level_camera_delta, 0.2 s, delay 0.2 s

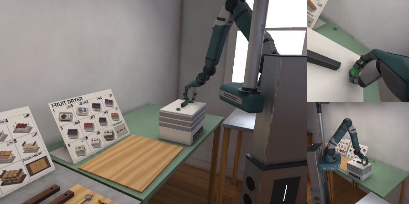R 236 350 1376, -2 100 2, -66 -3 75, 25, tips 15 24 124, 24 65 125, 5 63 125. Base. Camera 548, 1 26 97, 100 -2 0

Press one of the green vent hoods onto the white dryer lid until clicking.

R500502500500500500507t500495500i500504500m499505500 B500500500
